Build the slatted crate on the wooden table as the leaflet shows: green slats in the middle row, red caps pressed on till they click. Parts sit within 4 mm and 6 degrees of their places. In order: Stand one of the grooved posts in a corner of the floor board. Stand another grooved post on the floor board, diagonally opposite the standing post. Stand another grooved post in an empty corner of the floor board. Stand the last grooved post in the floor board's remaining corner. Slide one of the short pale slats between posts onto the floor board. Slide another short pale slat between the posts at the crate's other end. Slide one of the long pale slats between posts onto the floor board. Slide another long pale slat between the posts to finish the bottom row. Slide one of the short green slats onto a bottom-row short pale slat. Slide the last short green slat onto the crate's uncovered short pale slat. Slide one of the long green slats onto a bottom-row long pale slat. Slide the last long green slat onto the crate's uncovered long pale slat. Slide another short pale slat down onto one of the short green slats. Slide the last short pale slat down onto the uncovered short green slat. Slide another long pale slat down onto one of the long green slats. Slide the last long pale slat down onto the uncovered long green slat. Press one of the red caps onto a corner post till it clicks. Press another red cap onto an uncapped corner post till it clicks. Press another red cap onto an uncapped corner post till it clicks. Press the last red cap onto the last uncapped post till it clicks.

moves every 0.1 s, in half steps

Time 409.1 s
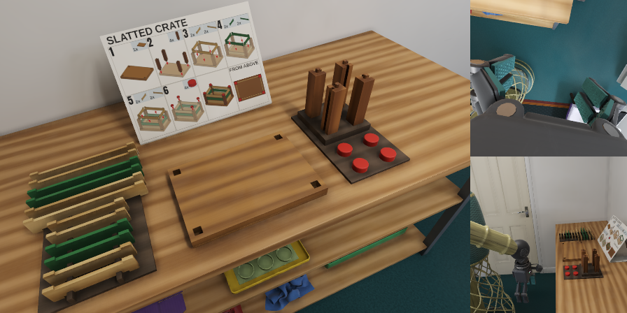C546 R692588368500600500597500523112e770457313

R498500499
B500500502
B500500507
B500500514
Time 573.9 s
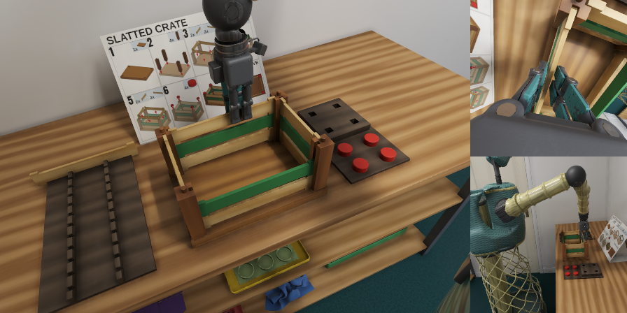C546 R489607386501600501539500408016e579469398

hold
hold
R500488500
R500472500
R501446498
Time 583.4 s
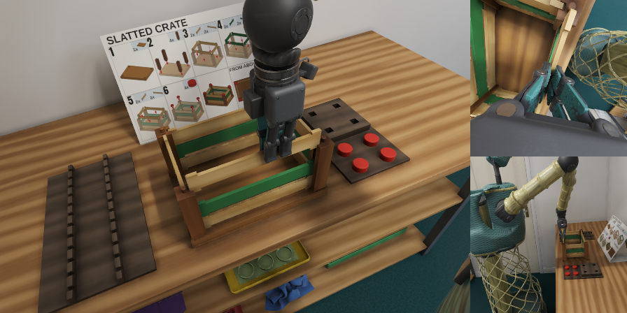C546 R507598345500600501539501408006e573449386

R500532500
R500538500
R500530500
R498520499
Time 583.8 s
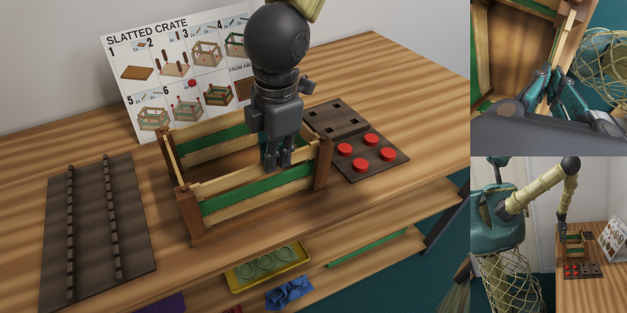C546 R507605345500600501539501408006e569454388

hold
R501502498500500500510
hold
hold
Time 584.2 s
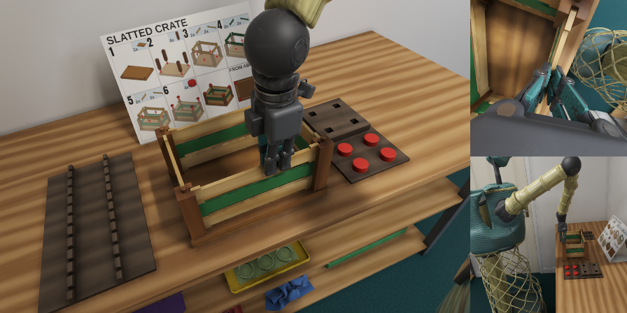C546 R507607345500600501539501408006e568455388

hold
hold
hold
hold
hold
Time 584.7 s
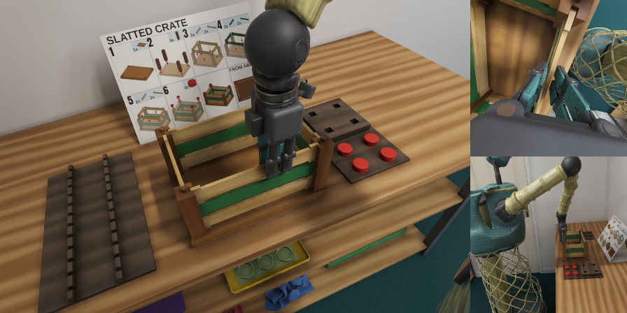C546 R507607345500600501539501408016e568455388

R500490500
R500478500
R498462499
R498448499
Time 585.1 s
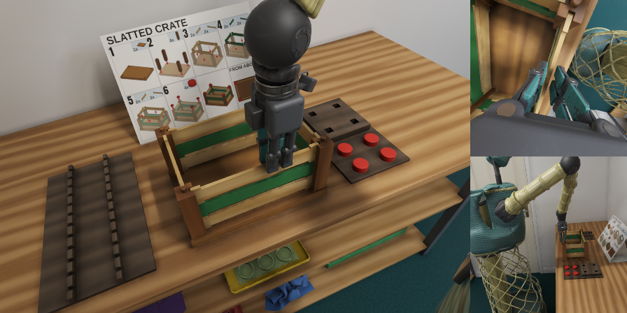C546 R507602345500600501538501408016e571451387

R498444499
R501452498
R500466500
R498480499
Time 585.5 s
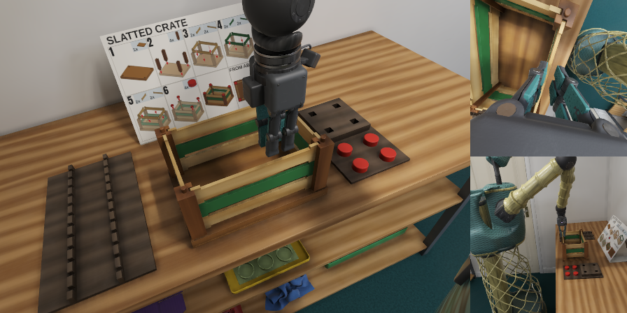C546 R507592345500600501539501408016e578445384

R498490499
hold
hold
hold
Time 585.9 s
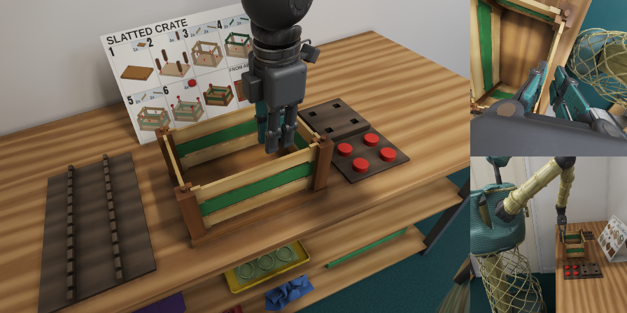C546 R507590345500600501538501408016e579444384

B496500497
B488500489
B482500484
B485500487
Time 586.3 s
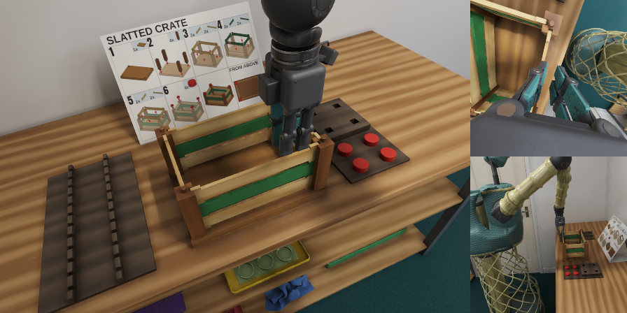C546 R514590342500600501535501406016e586445380

hold
hold
hold
hold
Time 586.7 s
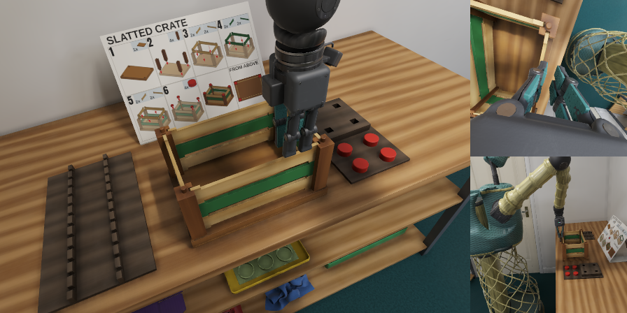C546 R514591342501600501535500406016e588444378

hold
R508500503500496500536
R514502512500490500500
R529500521500480500500
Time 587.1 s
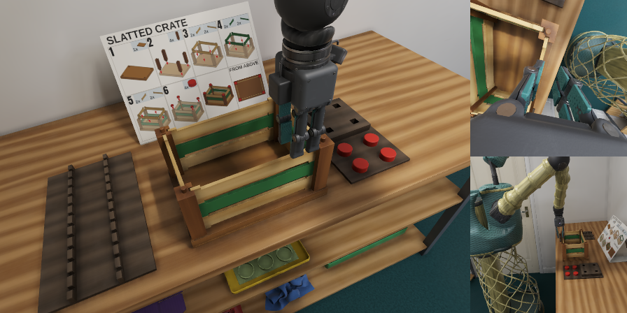C546 R517591344500600501540501408040e591445379

R546496525500470500500
R557496530500466500500
R557498533500464500500
R559500534500462500500
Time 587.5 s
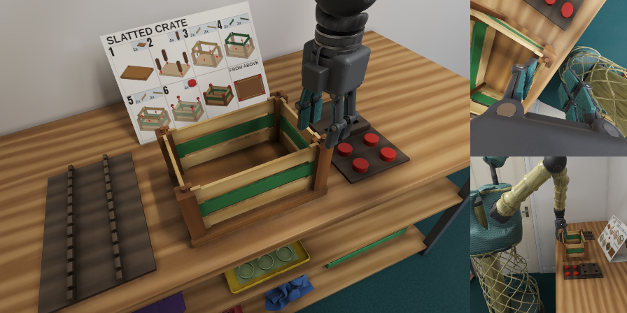C546 R530590351499600500563501422052e608447380

R559500534501462498500
R559498534501462498500
R559498534501462498500
R559498534501462498500
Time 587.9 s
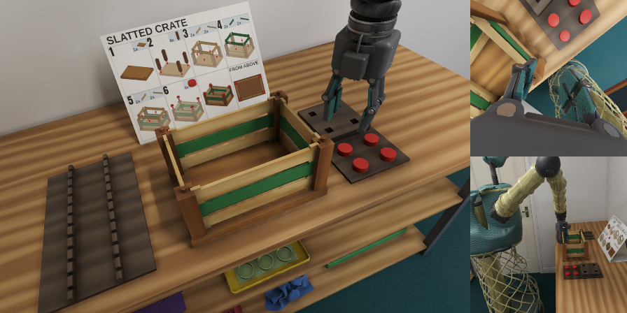C546 R543590359499600500583501444052e627450380

R559498534501462498500
R557500533501462498500
R556506532501462498500
R546528528501464498500
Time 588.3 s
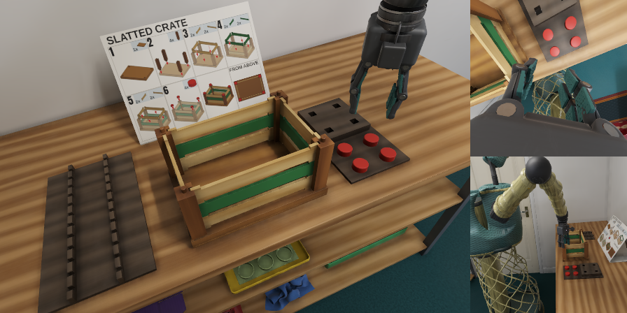C546 R556591366499600500596501471052e646455376

R532548520501464498500
R517562514501462498500
R505566506501462498500
R502568501501462498500
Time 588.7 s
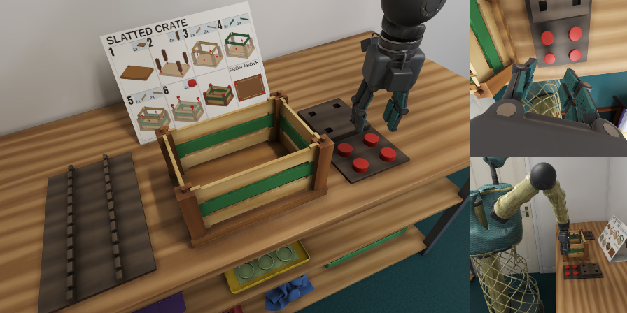C546 R559605369500600500600500500052e645462380

R503568500500462500500
R502566501502462501500
R500564500502464501500e463538528
R500558500500468500500e465536525
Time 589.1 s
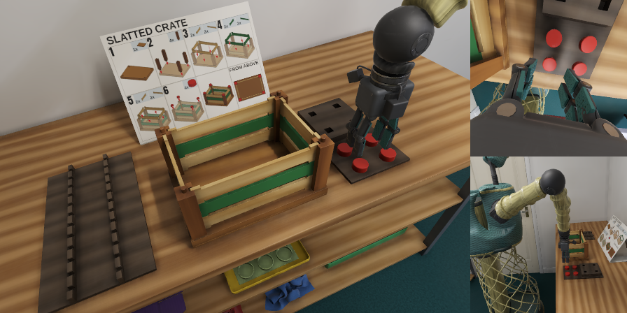C546 R560620369500600500596500528052e636469387

R500548500500474500500e472528519
R500532500502482501500e484520513
R500518497502490501500
R500506500500496500500
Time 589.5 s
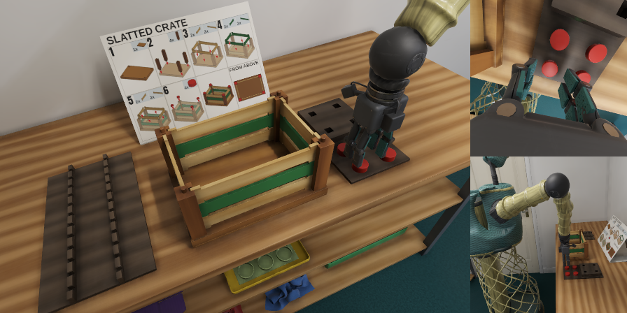C546 R560627369500600501592500540052e631474390

R500500500
hold
hold
hold
R499510502
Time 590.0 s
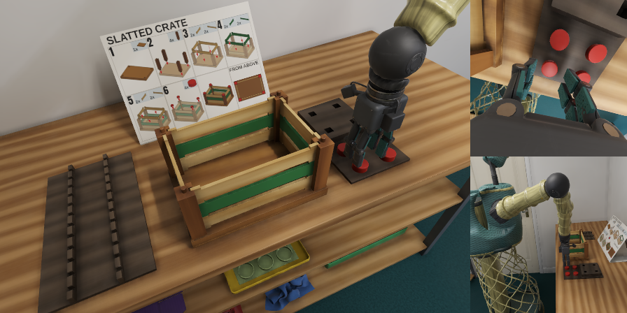C546 R560627369500600500592500540052e631474390

R498522503
R499536502
R499542502
R500534500e495534511
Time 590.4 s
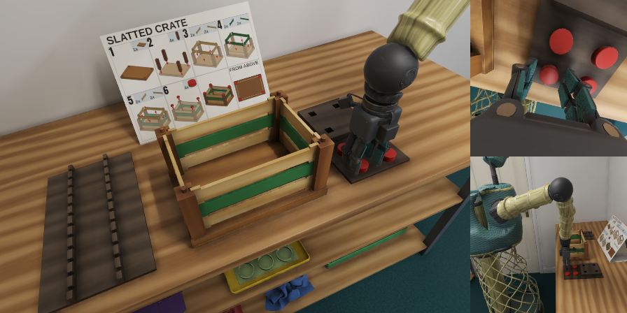C546 R560635369500600500592500540052e627479393

R500522500
R500510500
hold
hold
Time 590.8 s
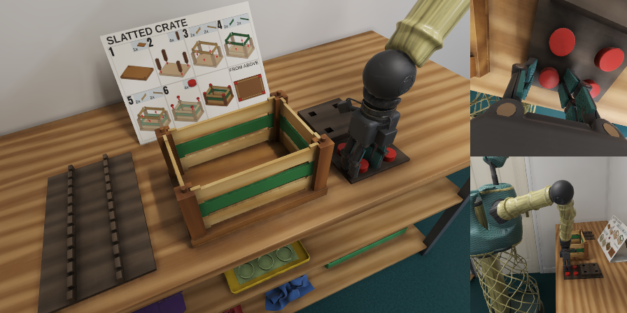C546 R560637370500600500592500540052e627482394

R498498499500500500460
R500500500500500500460
R500500500500500500460
R501500498500500500464
